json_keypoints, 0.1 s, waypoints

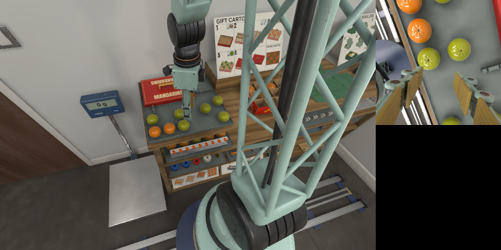R 464 -88 116, 0 -3 -100, 76 -65 2, 63. Camera 44 171 640, 53 -32 -79, -52 -86 0
{"arm": {"points": [464.8, -83.9, 236.2, 433.0, -61.0, 115.5, 495.8, -114.6, 117.0]}}

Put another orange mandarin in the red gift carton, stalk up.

{"arm": {"points": [477.9, -13.9, 232.7, 447.0, 12.8, 112.5, 509.4, -41.3, 112.8]}}
